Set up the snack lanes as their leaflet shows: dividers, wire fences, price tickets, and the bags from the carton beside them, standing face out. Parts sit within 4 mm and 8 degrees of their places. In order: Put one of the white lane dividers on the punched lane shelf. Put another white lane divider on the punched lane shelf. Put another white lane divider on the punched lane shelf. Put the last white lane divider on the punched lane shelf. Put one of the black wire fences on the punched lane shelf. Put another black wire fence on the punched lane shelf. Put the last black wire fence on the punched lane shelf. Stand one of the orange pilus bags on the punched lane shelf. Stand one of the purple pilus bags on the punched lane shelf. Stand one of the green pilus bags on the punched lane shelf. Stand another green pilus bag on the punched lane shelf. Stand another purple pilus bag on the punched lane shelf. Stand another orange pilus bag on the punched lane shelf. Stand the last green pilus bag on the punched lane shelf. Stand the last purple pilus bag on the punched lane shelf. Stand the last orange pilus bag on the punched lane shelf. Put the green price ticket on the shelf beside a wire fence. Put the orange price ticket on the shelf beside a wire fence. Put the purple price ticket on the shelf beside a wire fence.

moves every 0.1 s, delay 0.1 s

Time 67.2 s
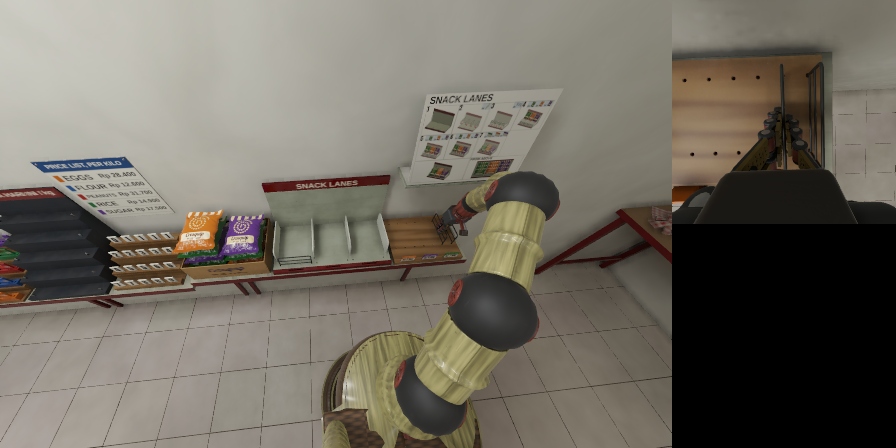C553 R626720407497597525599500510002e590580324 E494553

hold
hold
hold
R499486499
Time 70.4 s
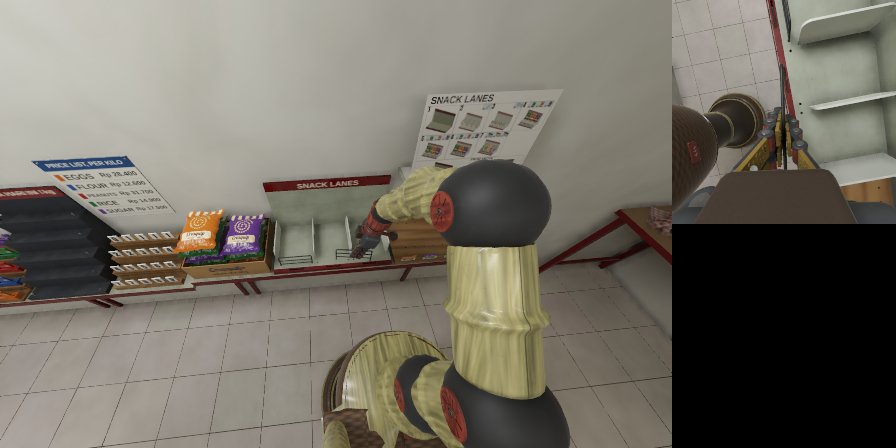C553 R519696360476597501502500600002e544549292 E494553

R468518508500493501500
R477522512500497502500
R483522514
R487521513
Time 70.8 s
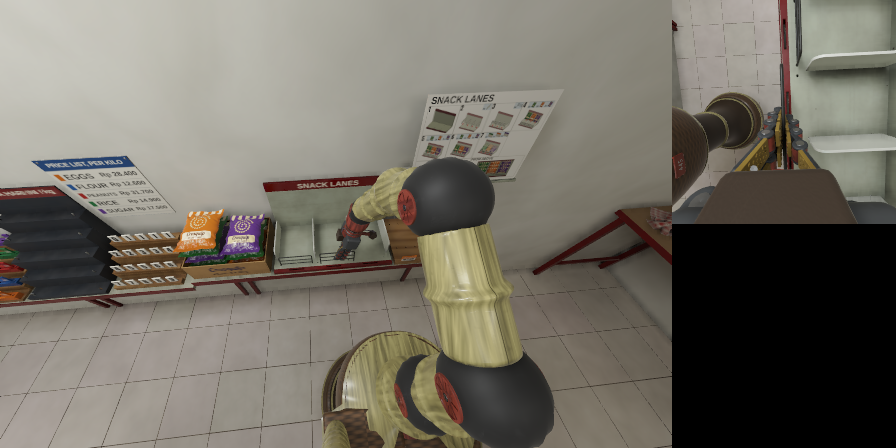C553 R505704363476597497490501600002e537555301 E494553

R489517512501500500500
R493510507
hold
hold
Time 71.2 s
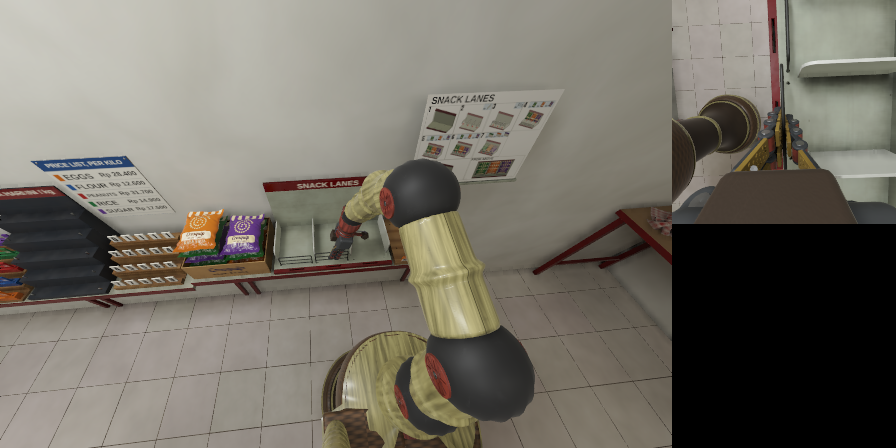C553 R500712367476597497490501599002e533561308 E494553

R502498499
hold
hold
R502499500
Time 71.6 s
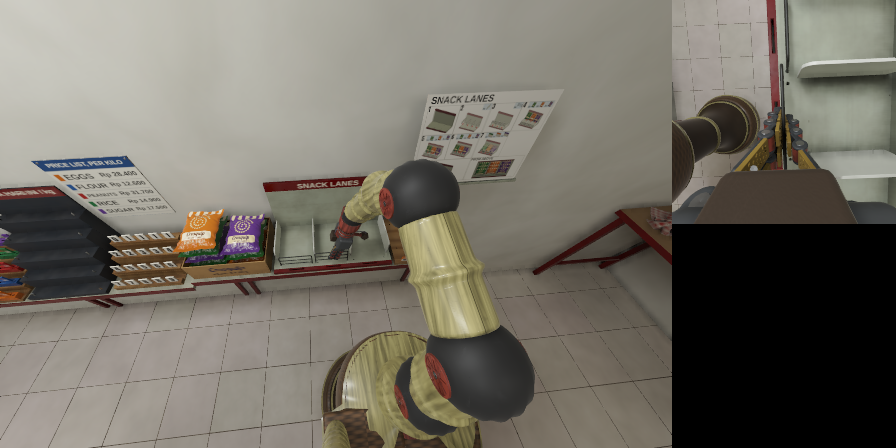C553 R499712368475597497490500599002e533561308 E494553

R503499500
hold
hold
hold
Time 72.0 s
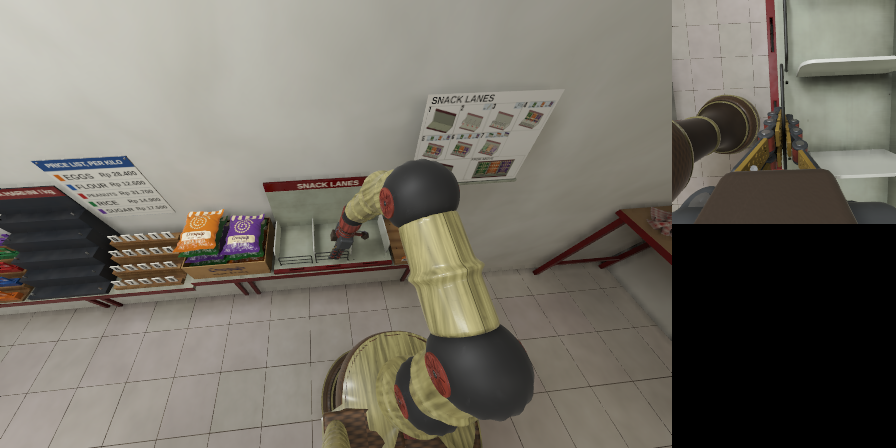C553 R500713368475597497490500599002e533562308 E494553

R501499500
R502500501500500501500
R503501502
R504502503
R503502503
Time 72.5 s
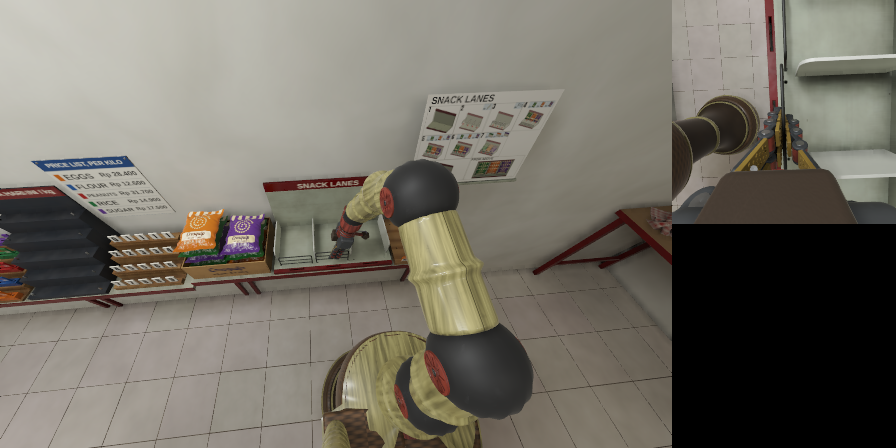C553 R500713369475597497490500599002e534562309 E494553

R503501502500500501500
R503501501
R502502500
R501503499
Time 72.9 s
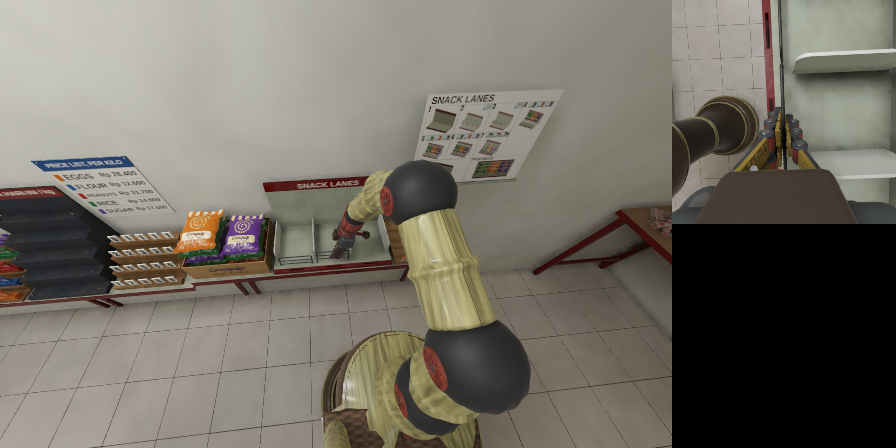C553 R501715370474596497490500599002e534564311 E494553

R501504499
R501504499
R501503500
R501503500500500500500
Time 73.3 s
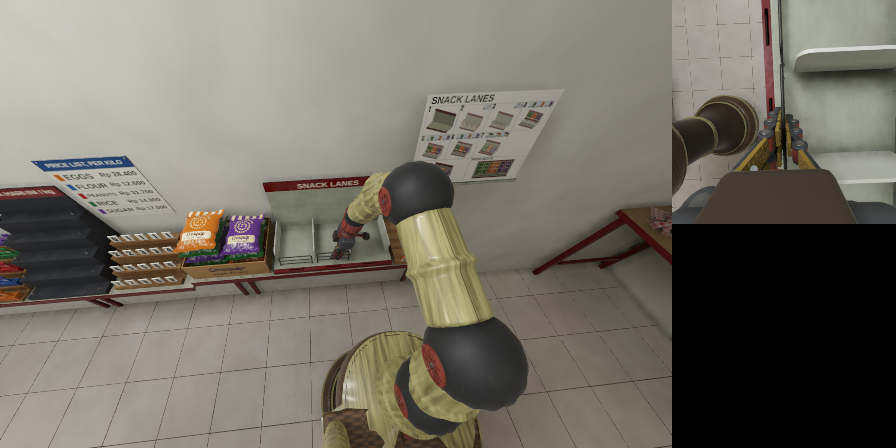C553 R501717370474596497490500599002e534565312 E494553

R501503499
R501503499
R501503499
R501502499
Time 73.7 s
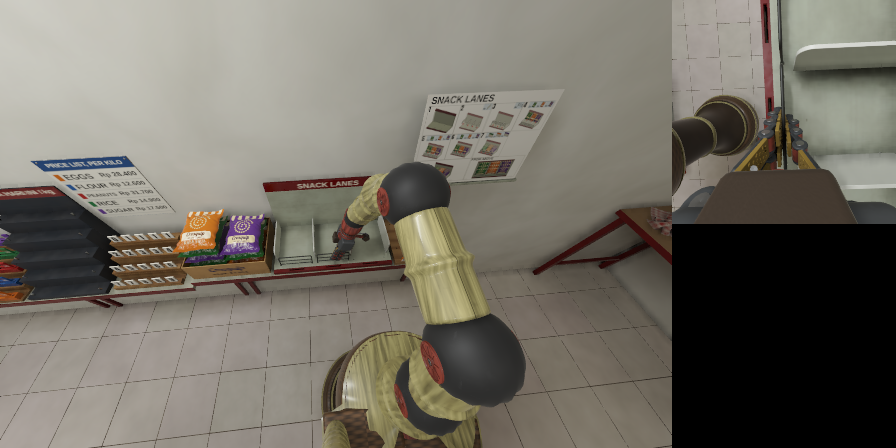C553 R501719370474597497490501599002e534567313 E494553

hold
R501499499500500500523
hold
hold
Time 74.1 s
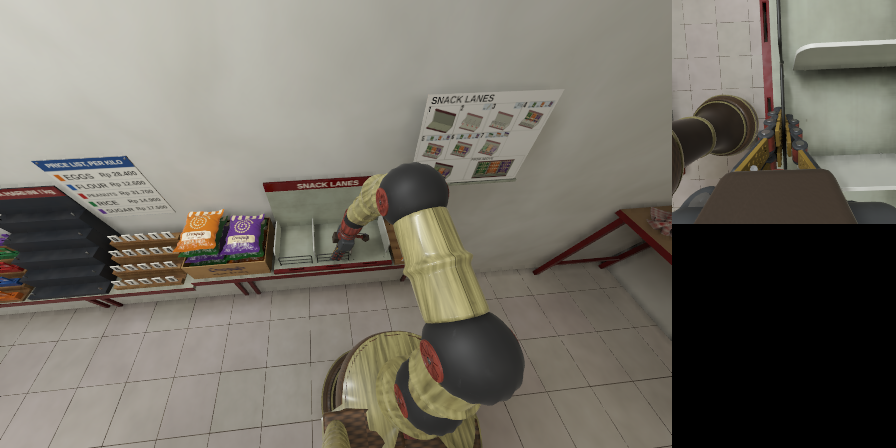C553 R501720370474597497490500599002e533567314 E494553

hold
hold
hold
hold
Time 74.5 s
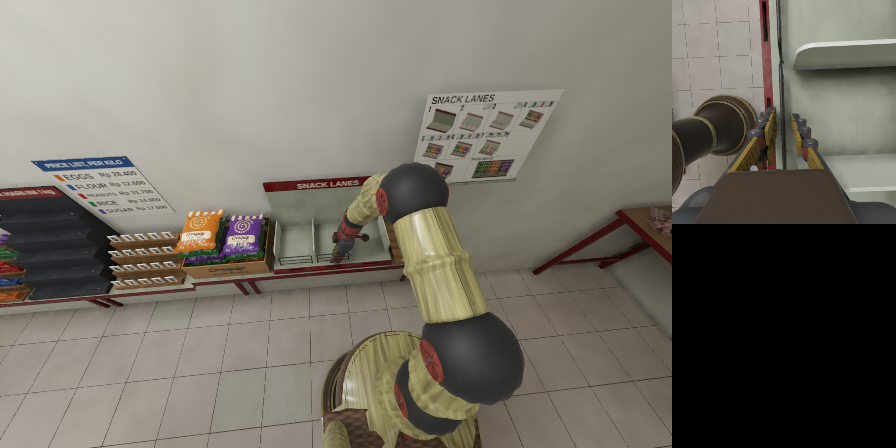C553 R501720370474597497490501599027e533567314 E494553

hold
hold
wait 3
R501498498
hold
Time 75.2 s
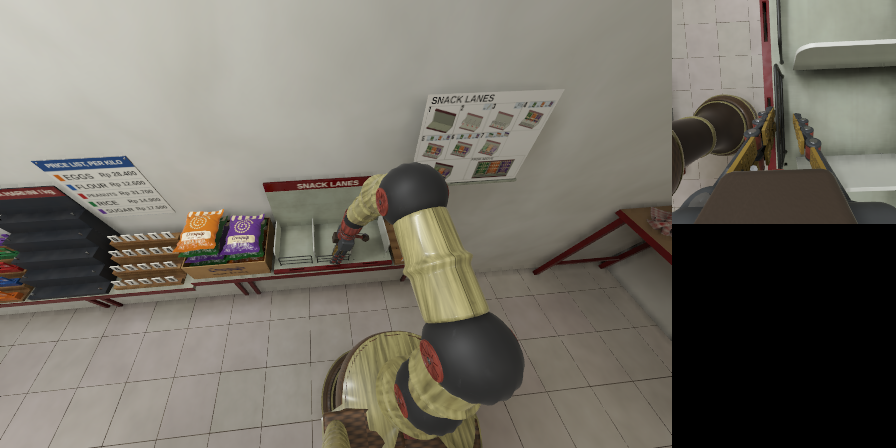C553 R501720370474597497490501599029e533567314 E494553

R502498498
hold
hold
R501483499
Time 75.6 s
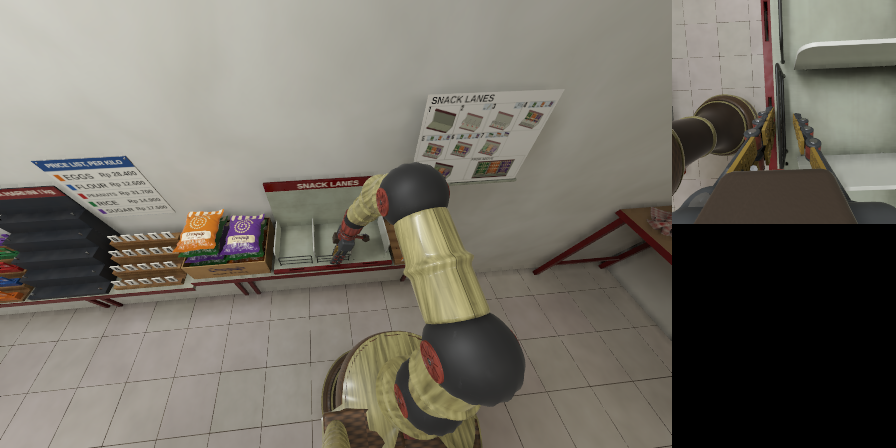C553 R502720370474597497490501599029e533567313 E494553

R501467499
R503456500
R508458499500502501500
R525470503500509501500
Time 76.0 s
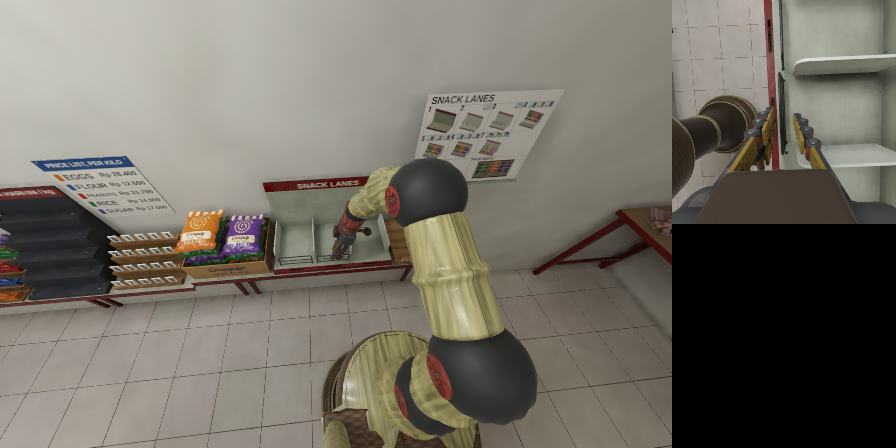C553 R502706370474597498490500600029e535560307 E494553

R543485505499515500500
R552495506499518500500
R553498507499519500500
R553498506500519499500
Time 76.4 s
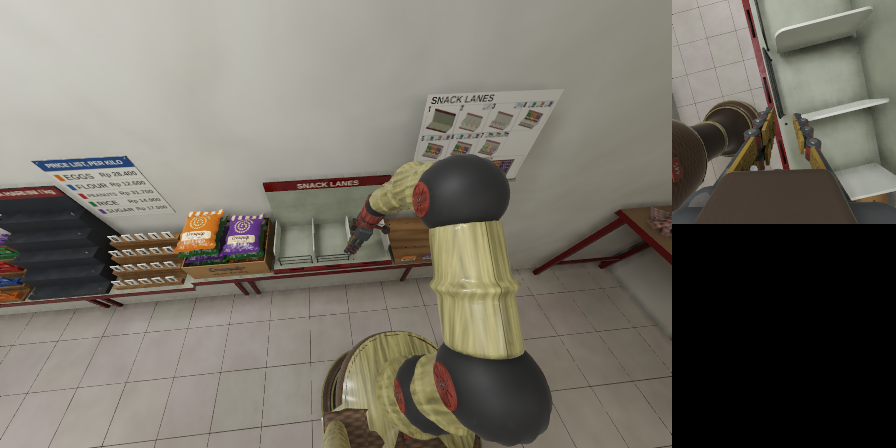C553 R520701372473596503513501599029e543555302 E494553

R552498505500518499500
R552498504500518499500
R553499505500519499500
R553499506500519499500
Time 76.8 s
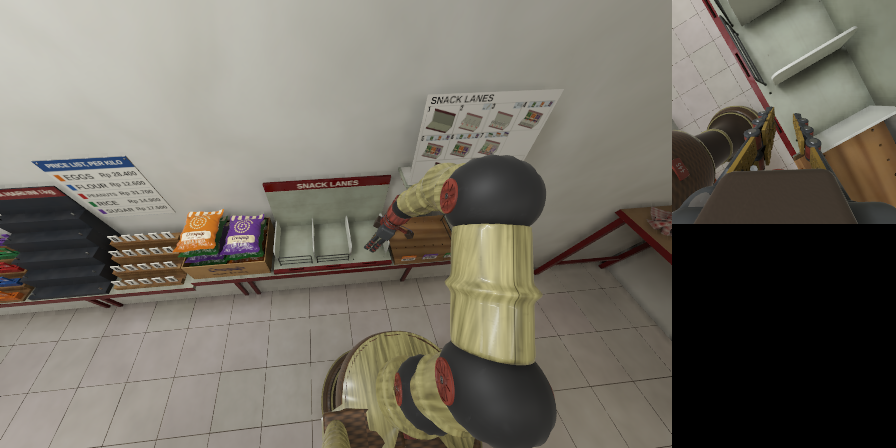C553 R542700375475596510539501592029e552554300 E494553

R553498507500519499500
R553498507500519499500
R553498506500519499500
R553498505500519499500
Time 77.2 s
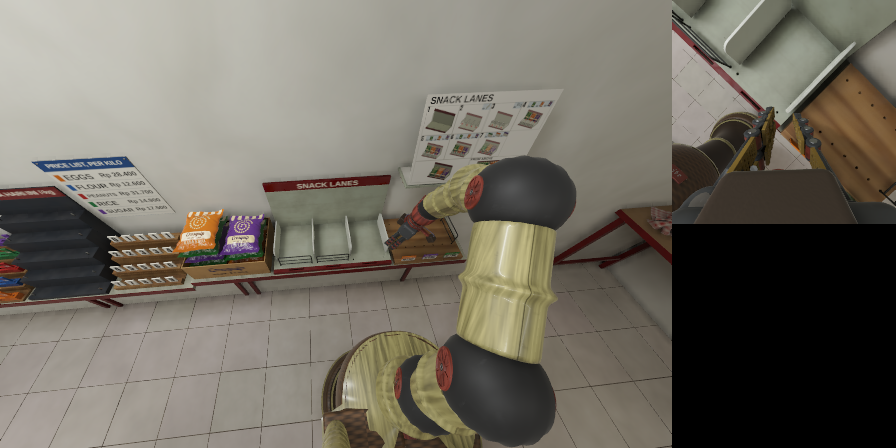C553 R564700378478596516564501577029e560554300 E494553

R552499505500519499500
R552499505500519499500
R552498505500519498500
R552498506500519498500
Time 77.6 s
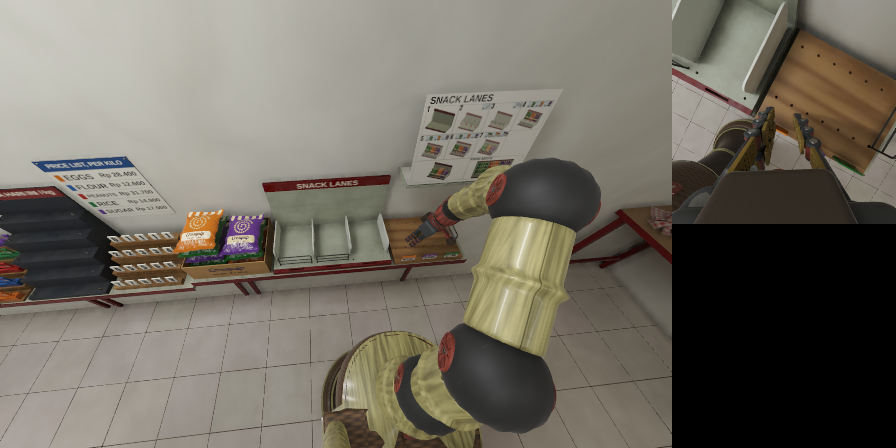C553 R584700381483596521581502559029e569556301 E494553

R552498506500519499500
R552498505500519499500
R552498506500518499500
R552500510500517499500
